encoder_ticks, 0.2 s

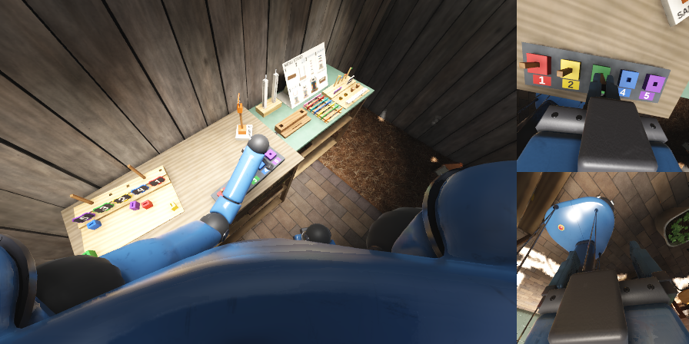R joints -9 -48 135 0 -86 9, 150 -205 856, 1 0 -100, 0 -100 0, 94. L joints -36 22 88 -20 -103 67, 531 -18 946, 28 20 -94, 60 -80 0, 11. Torso joints 741. Base. Camera 94 -9 1648, 47 -7 -88, -14 -99 0
1944,1500,3580,2048,1068,2153,94,1643,2293,3055,1825,878,2805,11,741,0,0,2048

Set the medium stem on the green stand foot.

1944,1500,3580,2048,1068,2153,94,1643,2290,3048,1826,888,2809,0,741,0,0,2048
